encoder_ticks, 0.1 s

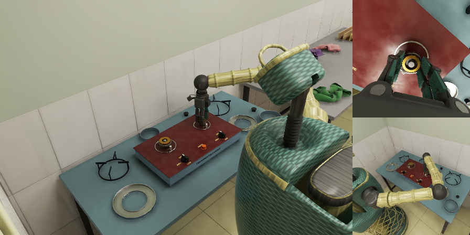R joints 99 49 79 105 -85 -84 33, 741 -226 128, 0 0 -100, 37 -93 0, 42. Torso joints 605. Base. Camera -328 695 1080, 68 -47 -56, -60 -80 -6
3179,2610,2941,3238,1078,1091,2422,42,605,0,0,2048

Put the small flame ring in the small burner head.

3178,2610,2940,3239,1077,1093,2423,34,605,0,0,2048
